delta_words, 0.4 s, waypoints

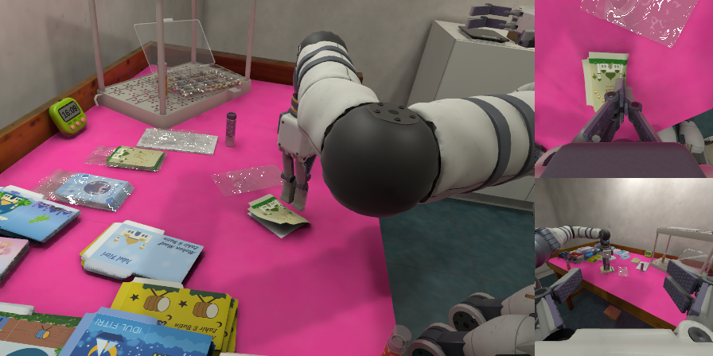R 467 121 831, -92 7 -39, -39 -3 92, 120. L 88 374 544, -1 100 0, 68 1 73, 0. Camera 413, 6 53 84, 99 -11 0

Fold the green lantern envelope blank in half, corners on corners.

R right 0 L right 10 up 9 near 1 tipaway 0
